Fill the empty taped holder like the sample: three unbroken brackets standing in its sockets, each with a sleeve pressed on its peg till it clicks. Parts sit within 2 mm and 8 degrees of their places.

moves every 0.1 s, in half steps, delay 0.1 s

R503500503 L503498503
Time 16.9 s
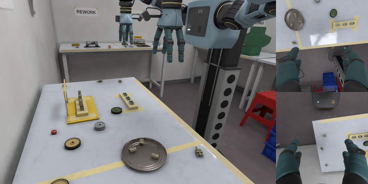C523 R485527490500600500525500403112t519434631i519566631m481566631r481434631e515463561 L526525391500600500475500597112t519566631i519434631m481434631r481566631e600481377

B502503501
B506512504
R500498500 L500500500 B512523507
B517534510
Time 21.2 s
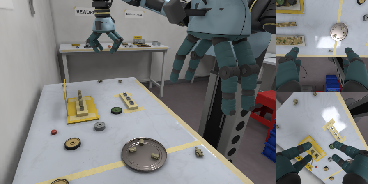C523 R467534432506600504599495486041t519472612i519529614m481529614r481471614e495472500 L531525318500600500462500593112t519566631i519434631m481434631r481566631e606481313

R460532576499406490500t500503498i500497497m500497497r500503497e500524534
R460534573498406488500t500501499i500498498m500498498r500502498e501522528
R460536573497408490500t500505498i500494498m500494498r500506498
R462538572497408490500t500500499i500499500m500499500r500501500
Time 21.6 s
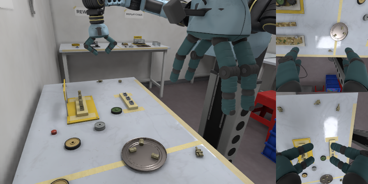C523 R460540445510599507590488543034t519475610i519525610m481525610r481475610e495477506 L531525318500600500462500593112t519566631i519434631m481434631r481566631e606481313

R462540569494408490500t500505497i500492496m500492496r500508496
R463542568494408490500t500498501i500502500m500502500r500498500
R465544567494408487500
R468546564494408487500
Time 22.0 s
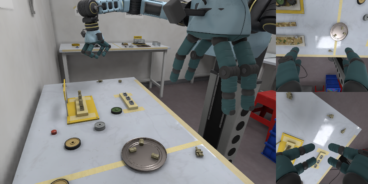C523 R453548457513599510551485585030t519476609i519523609m481523609r481477609e495482510 L531525318500600500462500593112t519566631i519434631m481434631r481566631e606481313

R469548563491408487500
R472550560491408487500
R477554559490408485500
R480560557490408485500
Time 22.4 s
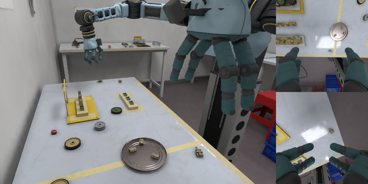C523 R447557468516598512496488599034t519475610i519525610m481525610r481475610e495488512 L531525318500600500462500593112t519566631i519434631m481434631r481566631e606481313

R482562552489410483500e498528494
R485560541490420485500e497522490
R492556531490432488500
R497548518494454492500
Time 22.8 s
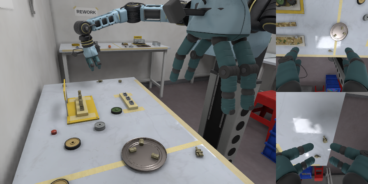C523 R444568476519597515447497585034t519475610i519525610m481525610r481475610e494492511 L531525318500600500462500593112t519566631i519434631m481434631r481566631e606481313

R501536510496472495500
R501522504
hold
hold
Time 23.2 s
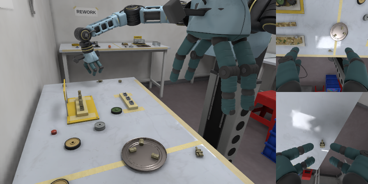C523 R444573478519597515437500578034t519475610i519525610m481525610r481475610e494495510 L531525318500600500462500593112t519566631i519434631m481434631r481566631e606481313

hold
hold
hold
R504498502
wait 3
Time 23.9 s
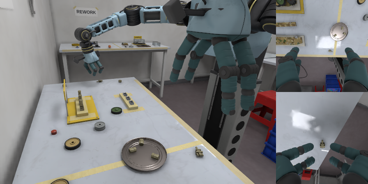C523 R444573478519597515437500578034t519475610i519525610m481525610r481475610e494495510 L531525318500600500462500593112t519566631i519434631m481434631r481566631e606481313

Rm500492505r500508505
hold
Rm500492505r500508505
Rm500492504r500508504
Rm500491504r500509504
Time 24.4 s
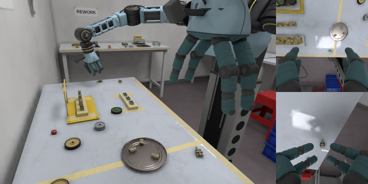C523 R444573478519597515437500578034t519475610i519525610m481518615r481483615e494495510 L531525318500600500462500593112t519566631i519434631m481434631r481566631e606481313

Rm500491504r500509504
Rm500492503r500508503
Rm500497504r500503504
Rm500501505r500499505
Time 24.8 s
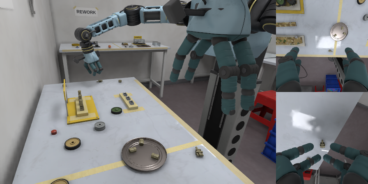C523 R444573478519597515437500578034t519475610i519525610m481508619r481492619e494495510 L531525318500600500462500593112t519566631i519434631m481434631r481566631e606481313

Rm500503506r500497506
Rm500505506r500495506
Rm500506505r500494505
Rm500507505r500493505
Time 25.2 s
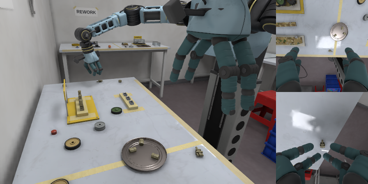C523 R444573478519597515437500578034t519475610i519525610m481512625r481488625e494495510 L531525318500600500462500593112t519566631i519434631m481434631r481566631e606481313

R501502502m500503502r500497502
R500518500500498500500m500502502r500498502
R497534500m500502502r500498502
R497542500
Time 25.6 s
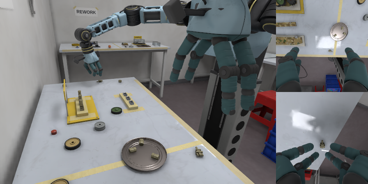C523 R444575478519597515437500577034t519475610i519525610m481516629r481484629e494496509 L531525318500600500462500593112t519566631i519434631m481434631r481566631e606481313

R500540500498498501500m500503502r500497502
R501530502
R503522500
R501514502
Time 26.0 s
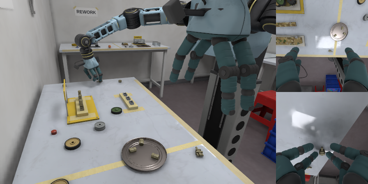C523 R444582477519597515436500577034t519475610i519525610m481519631r481481631e494499507 L531525318500600500462500593112t519566631i519434631m481434631r481566631e606481313

R501508502
hold
Rr500499500
Rm500502501
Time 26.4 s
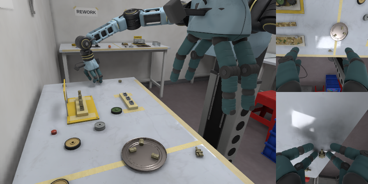C523 R444583477519597515436500577034t519475610i519525610m481519631r481481631e494500506 L531525318500600500462500593112t519566631i519434631m481434631r481566631e606481313

Rr500498501
Rm500503501
Rm500504501r500498501
R501500502m500504502
R501496502
hold
Rm500499499r500501499
Rr500501499
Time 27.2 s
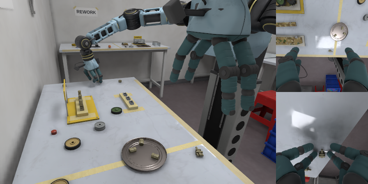C523 R444583477519597515436500577034t519475610i519525610m481521632r481480631e494500507 L531525318500600500462500593112t519566631i519434631m481434631r481566631e606481313

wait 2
Rm500495501r500504501
Rm500496501
Rm500496501r500504501
Rm500494500r500506500
